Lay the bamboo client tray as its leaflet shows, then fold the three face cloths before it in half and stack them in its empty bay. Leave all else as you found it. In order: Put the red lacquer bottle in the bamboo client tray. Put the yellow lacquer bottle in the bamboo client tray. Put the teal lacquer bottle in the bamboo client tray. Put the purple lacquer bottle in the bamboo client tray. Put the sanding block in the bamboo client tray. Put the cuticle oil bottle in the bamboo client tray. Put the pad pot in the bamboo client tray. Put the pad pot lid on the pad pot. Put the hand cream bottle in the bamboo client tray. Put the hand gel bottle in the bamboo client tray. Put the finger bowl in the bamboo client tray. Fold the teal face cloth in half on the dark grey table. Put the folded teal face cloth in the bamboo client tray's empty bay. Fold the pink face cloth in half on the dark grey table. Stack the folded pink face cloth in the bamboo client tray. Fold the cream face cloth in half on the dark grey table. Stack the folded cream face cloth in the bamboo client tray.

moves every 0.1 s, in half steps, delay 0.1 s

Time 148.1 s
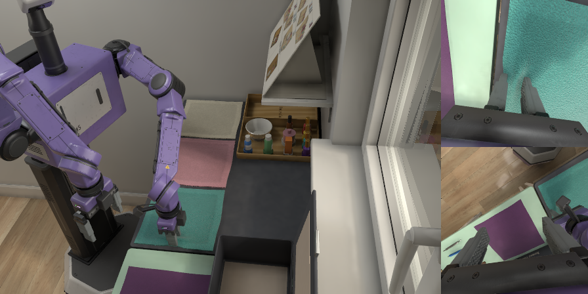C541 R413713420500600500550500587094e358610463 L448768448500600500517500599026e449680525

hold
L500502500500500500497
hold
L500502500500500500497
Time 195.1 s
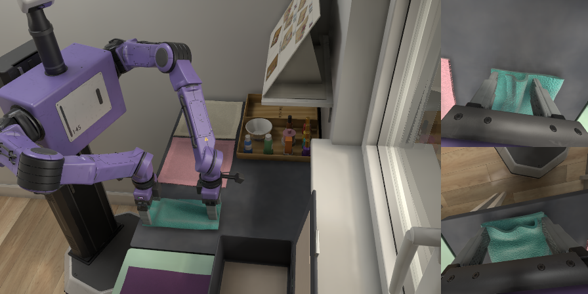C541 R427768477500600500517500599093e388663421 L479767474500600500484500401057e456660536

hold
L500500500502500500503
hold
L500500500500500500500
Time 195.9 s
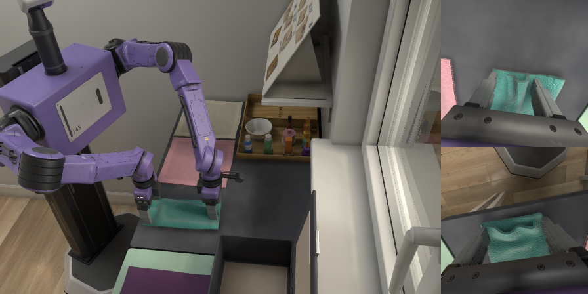C541 R427767477500600500517500599093e388663422 L479767474500600500484500401060e456660536

R500484500 L500498500498500500500
R498466500e486484493 L500494500496500502500
R496446500e478470493 L500492496494500502500
R492432500e470462491 L500492494494500502500
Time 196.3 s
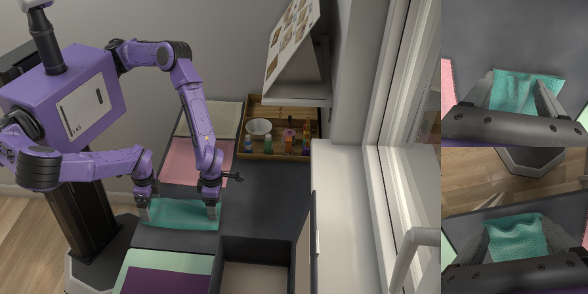C541 R427764477500600500517500599093e387661421 L479767474500600498484498401070e456659536

R488422497e464454490 L500496492494500500500
R484416497e458452490 L502502494496500500500
R484420497e460456492 L500508496
R486430497e464464494 L500510498
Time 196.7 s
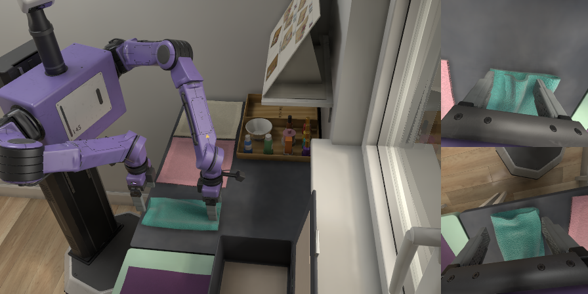C541 R425750477501600500517500599093e381654419 L479766473499600495483495402070e456659537

R490446498 L500508500
R494460498 L502506500
R496478500 L500504500
hold
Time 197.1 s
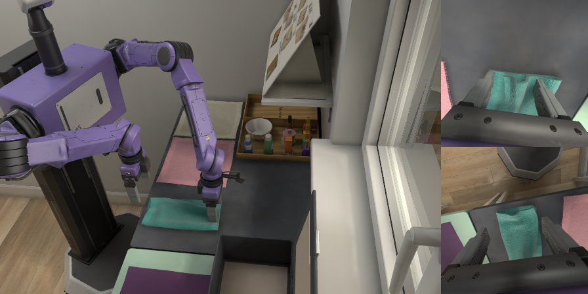C541 R423740476501600500517500599093e375648418 L479768473499600495484495401070e457660537

hold
hold
L500502500500500500497
hold
L500502500498500500497
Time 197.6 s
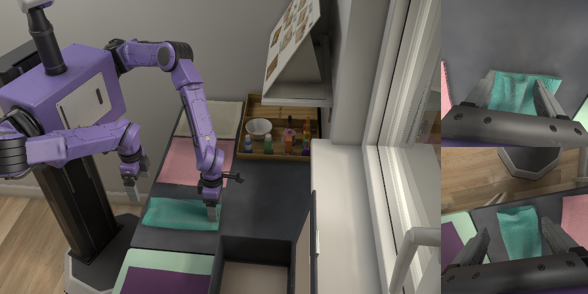C541 R423739477500600500517500599093e375647418 L479768473499600495484495401067e457660537

hold
L500502502498500500497
hold
L502502500500500502497
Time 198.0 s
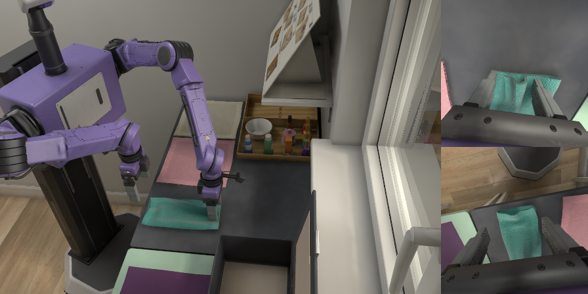C541 R423739477500600500517500599093e375647418 L479768473499600494484494402061e457660537

hold
L500502500498500500497
L500502500498500500500
L500502500498500500497
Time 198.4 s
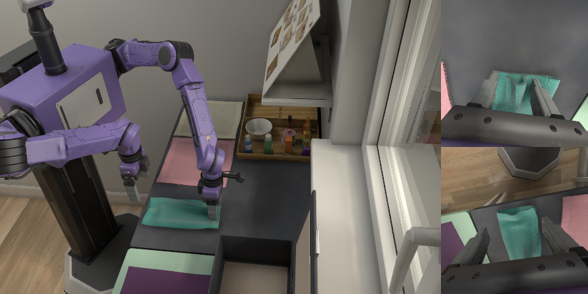C541 R423739477500600500517500599093e375647418 L479768473499600493483493402056e457660538

hold
L500502500498500500497
hold
L500502500498500500497
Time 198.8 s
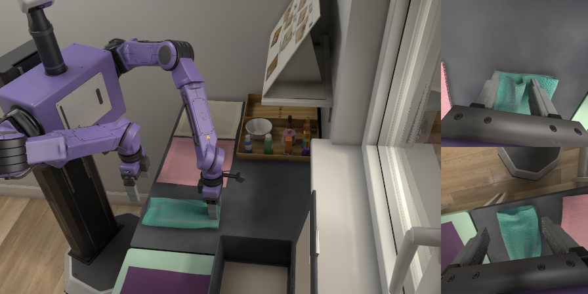C541 R423739477500600500517500599093e375647418 L479768473499600493483493402050e457660538

hold
L500502500498500502497
hold
L500502500498500502497
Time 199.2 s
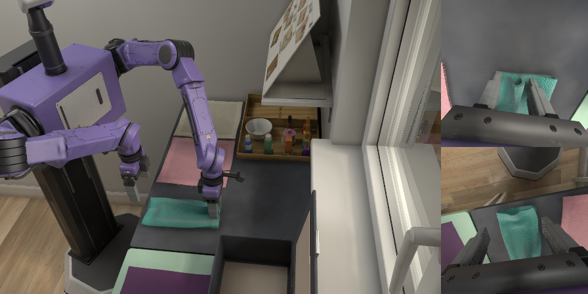C541 R423739477500600500517500599093e375647418 L479768473499600492483492402045e458660538

L500502498498500500500
L500502498496500500497
hold
L500502500496500500497
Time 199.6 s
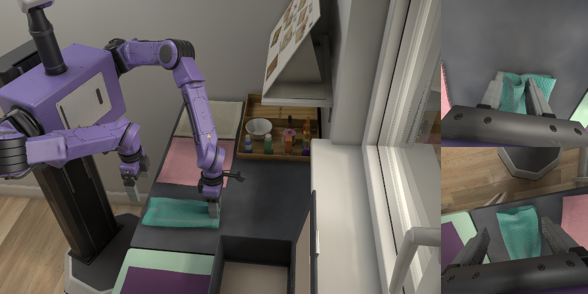C541 R423739477500600500517500599093e375647418 L479768473498600490483490402040e458660539

hold
L500502500496500502497
L500502500496500502500
L500502500496500502497
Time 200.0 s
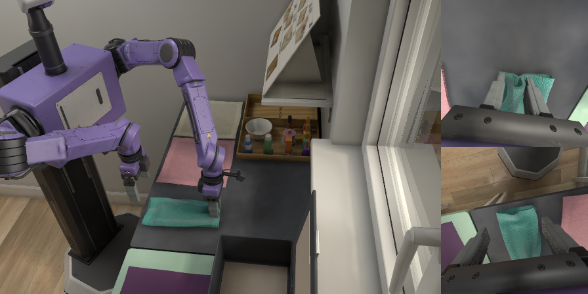C541 R423739476500600500517500599093e375647418 L479768473498599488483488402034e458659540

L500502500496500500500
L500502500496500500497
hold
L500502498498500500497
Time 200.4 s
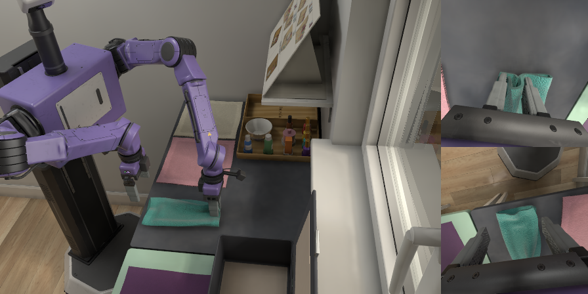C541 R423739477500600500517500599093e375647418 L479768473498599486483486402029e459659541

hold
L500504500500500500497
L500504500500500500495
L500502500502500500495
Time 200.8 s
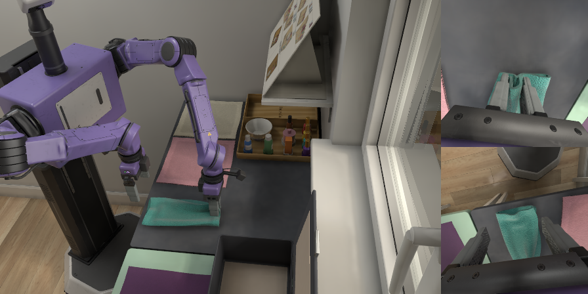C541 R423739477500600500517500599093e375647418 L479768473498599486483486402022e459659541

L500500500502500500495
L500500500502500500495
L500500502502500500495
L498492502502500500495
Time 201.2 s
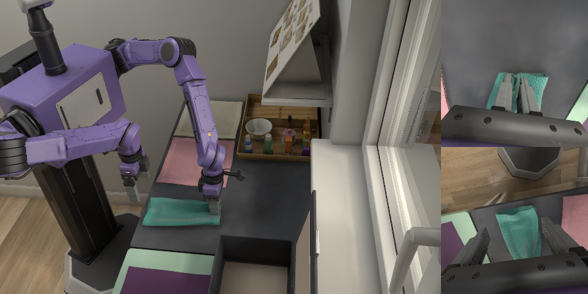C541 R423740476500600500517500599093e375647418 L479768473498599487483487402013e459659541

L496480502504500498500
L494460502508500494497
L490440504512500493500
L486426505514498493500
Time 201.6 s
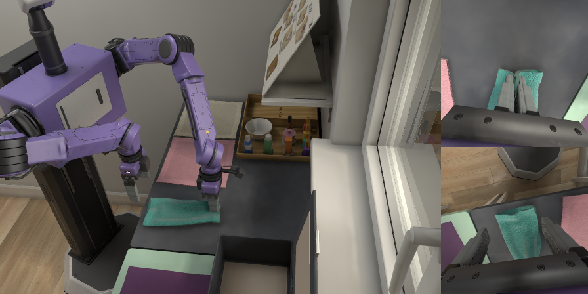C541 R423740477500600500517500599093e375647418 L479763473500599490483490402009e458656540

L486416505514498493500
L486410509510496492497
L489406511508494494500
L489404515504490496500
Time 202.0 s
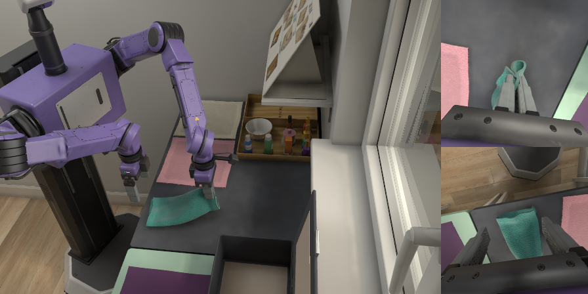C541 R423740476500600500517500599093e375647418 L476748474505600497485498401008e452646540

L491404516502490498500
L491412514502490498500
L491426512502492500500
L494444510502492500500
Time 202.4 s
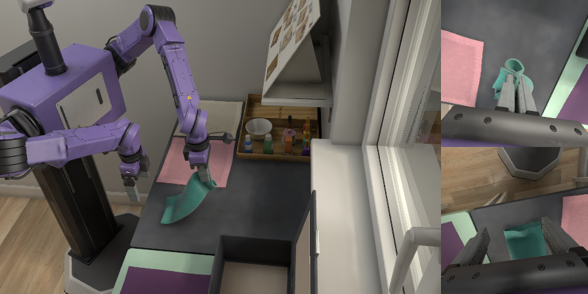C541 R423739477500600500517500599093e375647418 L475731477507600499491500400008e447635545

L498460508
L500478504
hold
L500498500
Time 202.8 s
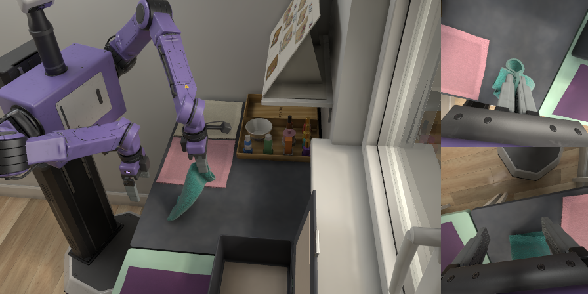C541 R423739477500600500517500599093e375647418 L474725478507600500493500400008e444631548

hold
hold
hold
R500496500 L500496500500498500500
R500484500e500486498 L500484500e502484502
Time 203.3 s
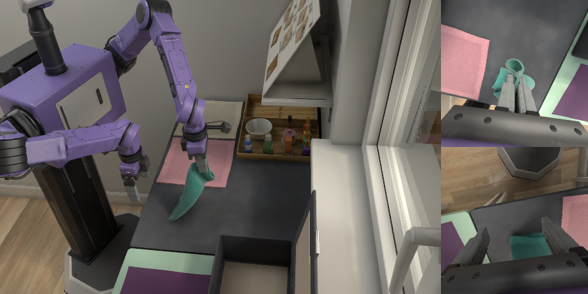C541 R423739476500600500517500599093e375647418 L474724478507600500493500400008e444631548

R500466500e500468498 L500466500e502466502
R500448500e500452500 L500448500e500450502
R500440502e498446500 L498442502e498446502
R500440500e496446500 L498440502e498446502
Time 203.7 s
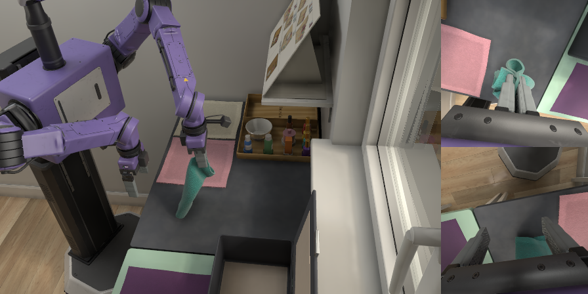C541 R423733476500600500517500599093e375643418 L474718478507600500494500400008e444626548

R500450500e500450500 L500450500e500450500
R500468500e504460500 L500466500e502460496
hold
hold
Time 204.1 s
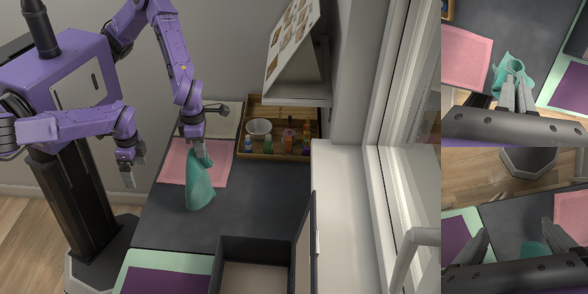C541 R423725476500600500517500599093e374633418 L474709478507600500494500400008e444617549

hold
hold
L500498500
hold
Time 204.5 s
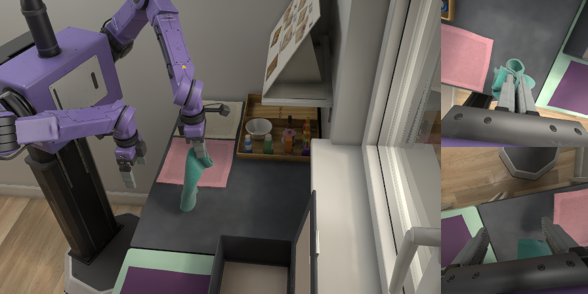C541 R423725476500600500517500599093e375633418 L474710478507600500494500400008e445616548

hold
hold
hold
hold
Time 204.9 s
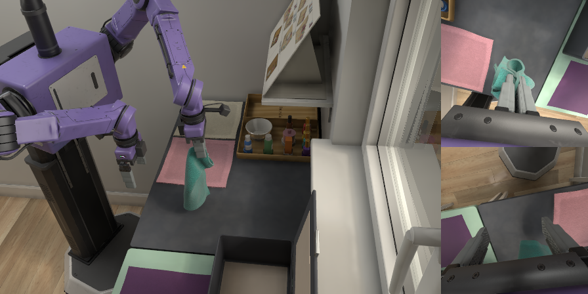C541 R423725476500600500517500599093e375633418 L474709478507600500494500400008e445616548

hold
hold
hold
hold
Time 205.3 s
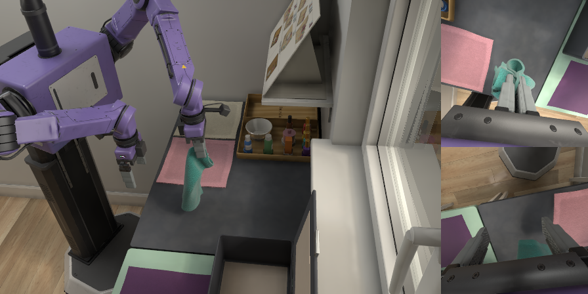C541 R423725476500600500517500599093e375633418 L474709478507600500494500400008e445616548

hold
hold
hold
hold
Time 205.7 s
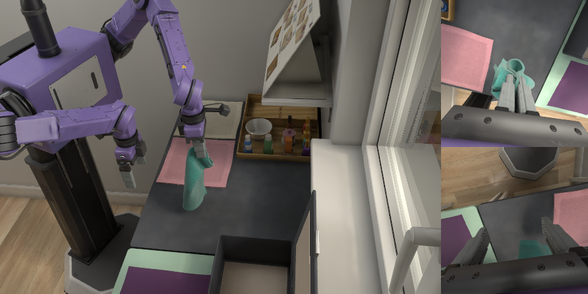C541 R423725476500600500517500599093e375633418 L474709478507600500494500400008e445616548

hold
hold
hold
hold
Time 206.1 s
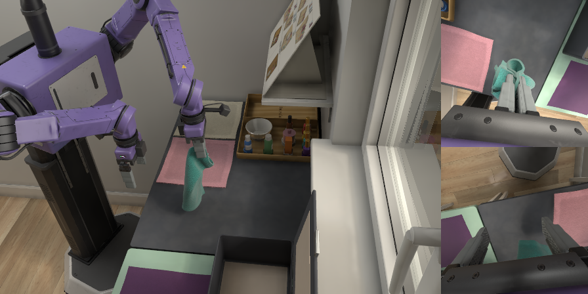C541 R423725476500600500517500599093e375633418 L474709478507600500494500400008e445616548

hold
hold
hold
hold
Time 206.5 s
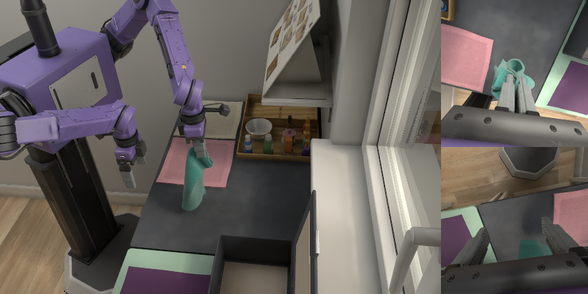C541 R423725476500600500517500599093e375633418 L474709478507600500494500400008e445616548

hold
hold
hold
hold
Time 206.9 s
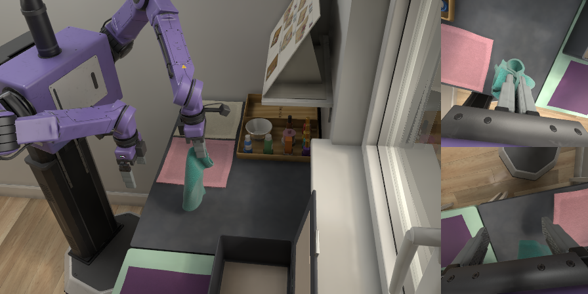C541 R423725476500600500517500599093e375633418 L474709478507600500494500400008e445616548

hold
hold
hold
hold
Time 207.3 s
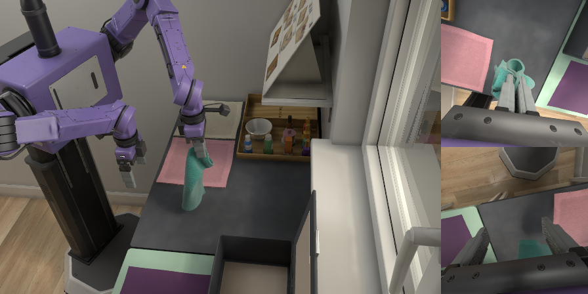C541 R423725476500600500517500599093e375633418 L474709478507600500494500400008e445616548

hold
hold
hold
hold
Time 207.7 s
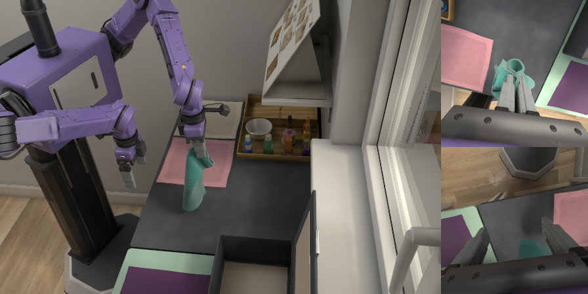C541 R423725476500600500517500599093e375633418 L474709478507600500494500400008e445616548

hold
hold
Le484494491
Le473488483
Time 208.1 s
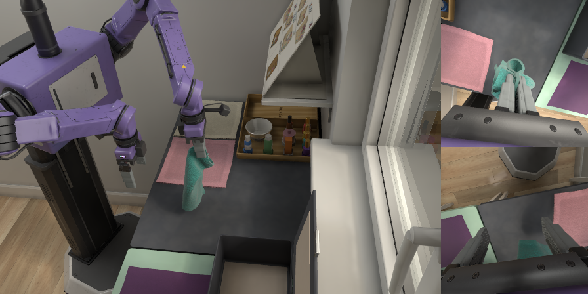C541 R423725476500600500517500599093e375633418 L474709478507600500494500400008e445616548

hold
hold
hold
hold
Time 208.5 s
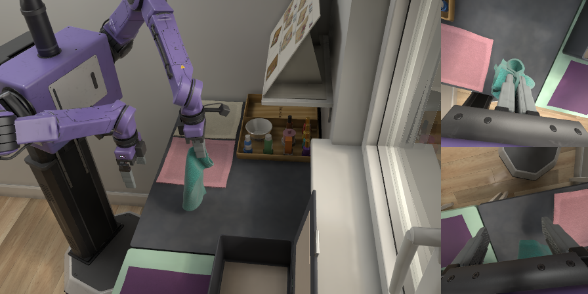C541 R423725476500600500517500599093e375632418 L474709478507600500494500400008e441614546

hold
hold
hold
hold
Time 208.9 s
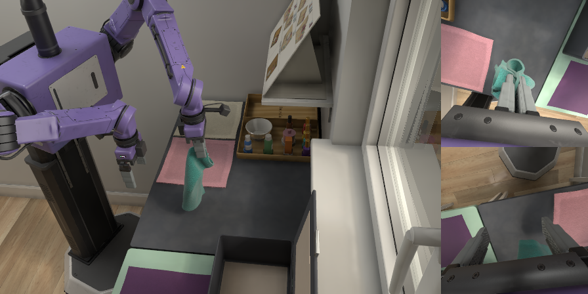C541 R423725476500600500517500599093e375632418 L474709478507600500494500400008e441614546

hold
hold
hold
L505502516e496494508
L510504537500498500500
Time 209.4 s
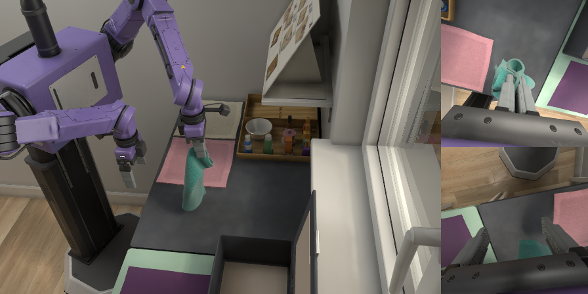C541 R423725476500600500517500599093e375632418 L474709478507600500494500400008e441614546

L521506565500496502500
L528510587500494504500
L533512604502492506500
L536514614502490506500
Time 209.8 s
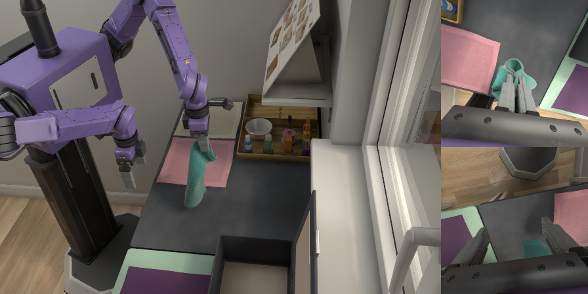C541 R423725476500600500517500599093e375633418 L477710488506600499496500400008e442612553

L536514618502490504500
L536514618500492504500
L534512620502492504500
L532510620502492504500
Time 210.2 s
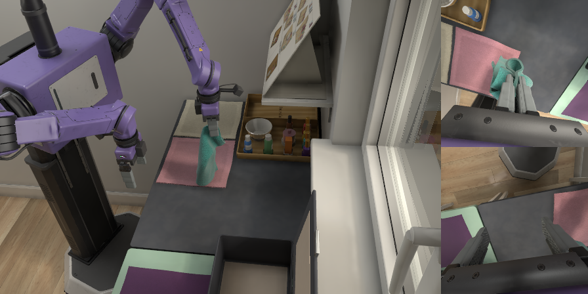C541 R423725476500600500517500599093e375633418 L484713509503600500501500400008e446609567

L530508622502492502500
L526506621502492502500
L524504623502492502500e488494578
L522502623502492500500e484494575
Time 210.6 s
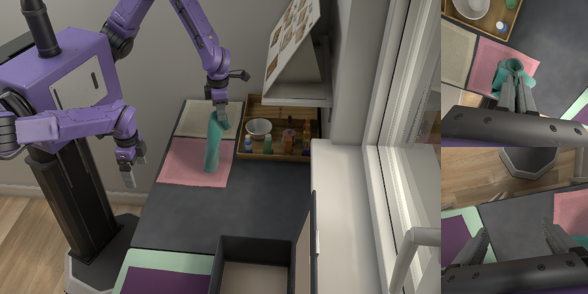C541 R423725476500600500517500599093e375633418 L489715530501600500506500400008e447608582

L522502619502492500500e480496573
L518502613502492500500e481500569
L517500599e481504557
L514500583502494500500e484502547
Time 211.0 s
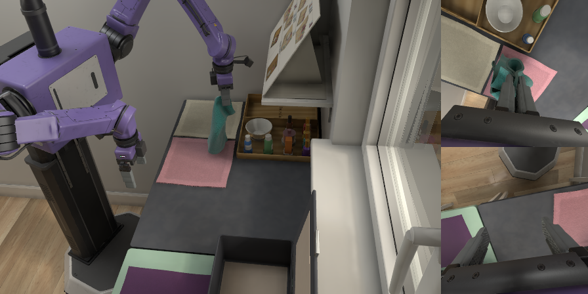C541 R423725477500600500517500599093e375633418 L493715552500600500510500401008e444608596

L511500561e486502533
L508500544e491502522
L505500524e494500510
L504498510
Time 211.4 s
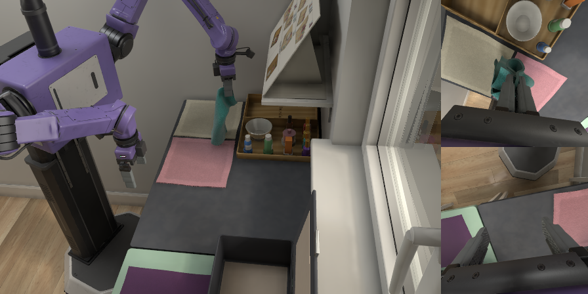C541 R423725477500600500517500599093e375633418 L495716565500600500512500401008e441609603

L502498502500498500500
hold
hold
hold
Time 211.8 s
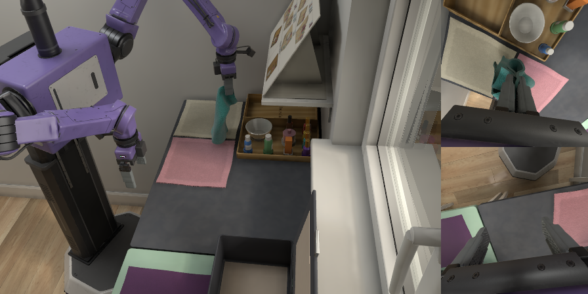C541 R423725476500600500517500599093e375633418 L495716566500600500513500401008e441609604

L503500514
L504500532500498500500
L509500557500496500500
L510500575e481498523
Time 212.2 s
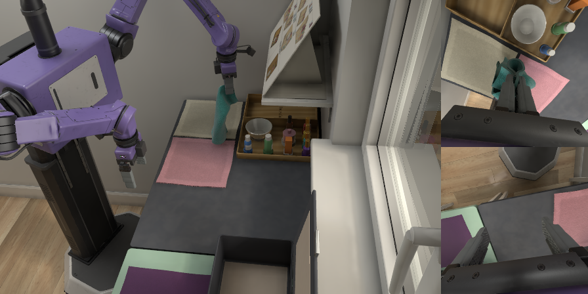C541 R423725476500600500517500599093e375633418 L496716568500600500513500401008e440609605

L514498589500496500500e478486499
L513498593500496500500e481478483
L513498593502496498500e487482479
L514500589502496498500e493490488
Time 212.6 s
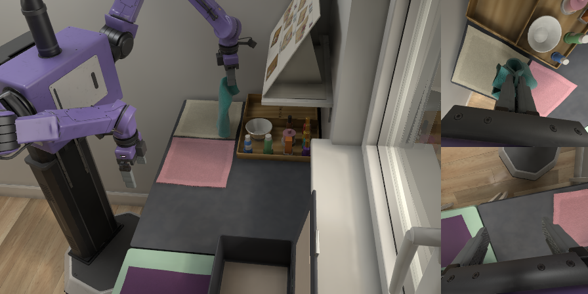C541 R423725477500600500517500599093e375633418 L498716583500600499515499401008e437608607

L512500581502496500500e496496496
L511500571500496500500e500500500
L507500554e500500502
L504500538
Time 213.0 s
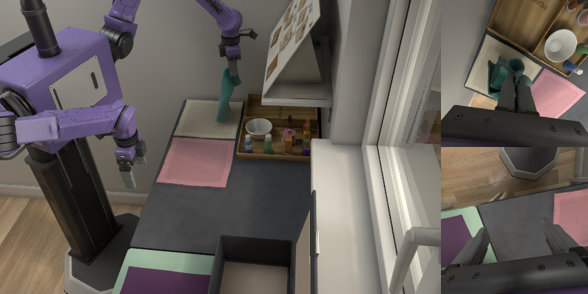C541 R423725477500600500517500599093e375633418 L500716598500600500517500402008e436607606

L503498520502498500500
hold
hold
hold
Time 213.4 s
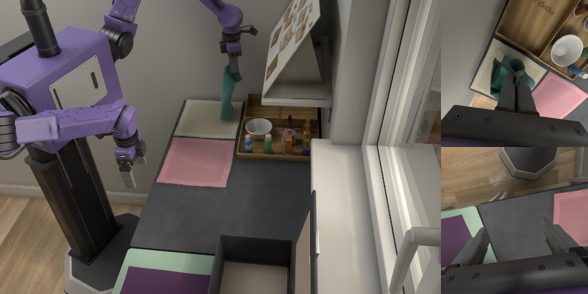C541 R423725477500600500517500599093e375633418 L501715603500600500518500402008e436607607

hold
hold
hold
hold
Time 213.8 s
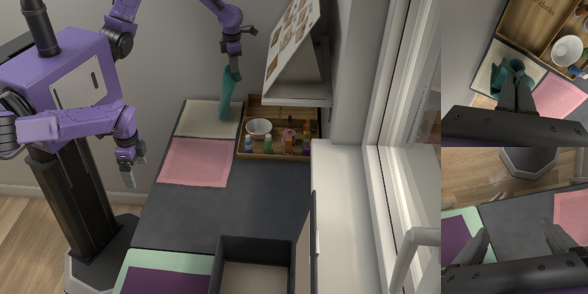C541 R423725477500600500517500599093e375633418 L501715603500600500518500402008e436607606

hold
hold
hold
hold
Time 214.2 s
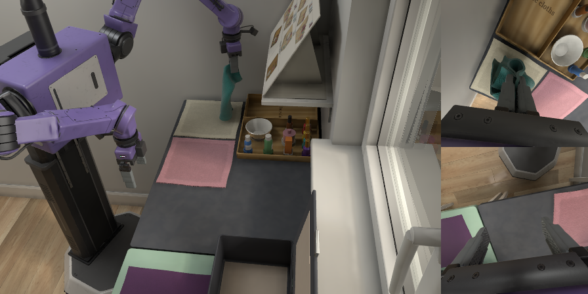C541 R423725477500600500517500599093e375633418 L501716603500600500518500402008e436607606

hold
hold
hold
hold
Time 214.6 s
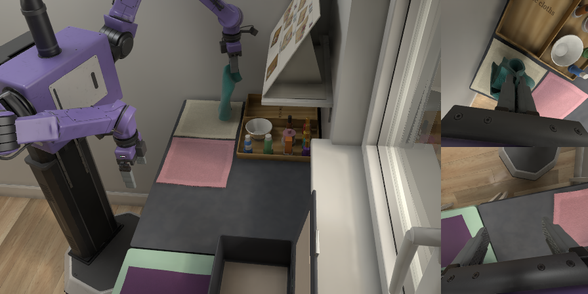C541 R423725477500600500517500599093e375633418 L501715603500600500518500402008e436607606

hold
hold
hold
hold
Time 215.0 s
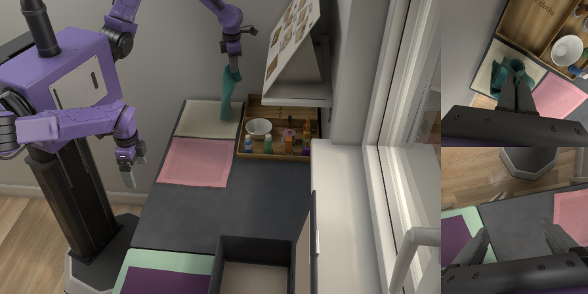C541 R423725477500600500517500599093e375633418 L501715603500600500518500402008e436607606

hold
hold
hold
hold
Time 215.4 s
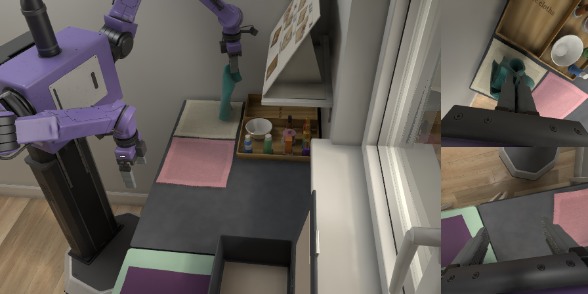C541 R423725477500600500517500599093e375633418 L501716603500600500518500402008e436607606

hold
hold
hold
hold
